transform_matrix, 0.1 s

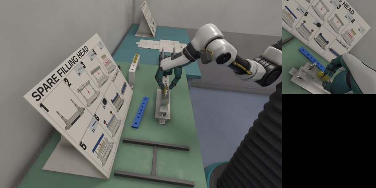R 511 -310 113, 2 -4 -100, 87 -50 3, 16, tips 14 30 125, 24 62 125, 6 61 126, -10 42 56, -22 42 51. Base. Camera 834 154 470, -34 -73 -59, -92 38 6
matrix: 0.499 0.866 0.015 0.511 0.866 -0.499 -0.039 -0.310 -0.026 0.033 -0.999 0.113; gripper: 0.016; thumb: 0.014 0.030 0.125; index: 0.024 0.062 0.125; middle: 0.006 0.061 0.126; ring: -0.010 0.042 0.056; little: -0.022 0.042 0.051
base: 0.000 0.000 0.000

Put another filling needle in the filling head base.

matrix: 0.500 0.866 0.016 0.512 0.866 -0.499 -0.040 -0.314 -0.026 0.034 -0.999 0.148; gripper: 0.030; thumb: 0.015 0.025 0.125; index: 0.024 0.069 0.125; middle: 0.006 0.069 0.126; ring: -0.010 0.040 0.062; little: -0.022 0.041 0.055
